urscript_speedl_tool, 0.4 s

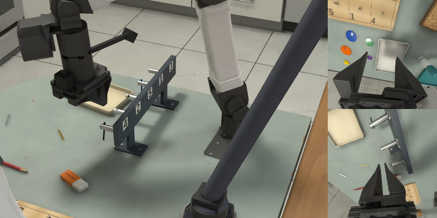R -133 615 908, 4 100 6, 80 0 -60, 13. L -416 617 555, 6 100 7, -41 9 -91, 75. Camera 727, -1 58 82, 100 1 0

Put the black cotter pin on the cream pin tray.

speedl(in_tool([-0.058, 0.060, 0.011, 0.04, 0.04, -0.64]), a=5) # right
rq_move(211) # right
speedl(in_tool([0.000, 0.000, 0.000, 0.00, 0.00, 0.00]), a=5) # left
rq_move(0) # left
